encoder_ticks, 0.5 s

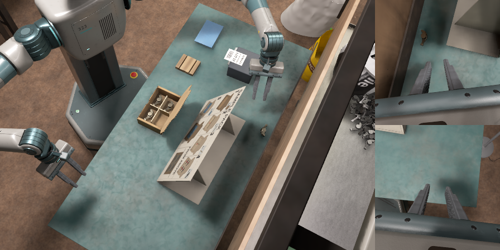R joints 103 75 -94 122 -92 75 26, 553 -387 151, 35 14 -93, 38 -93 0, 40. L joints 77 60 -69 90 -89 78 -17, 690 392 98, 27 -28 -92, -71 -70 1, 32. Torso joints 614. Base. Camera 1121 -333 1539, -32 26 -91, 61 79 1
3220,2906,974,3436,997,2901,2339,40,2926,2726,1260,3067,1031,2932,1853,32,614,0,0,2048

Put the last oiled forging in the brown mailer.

3221,2907,974,3438,998,2901,2339,40,2943,2560,1245,2850,1003,2935,1746,32,614,0,0,2048
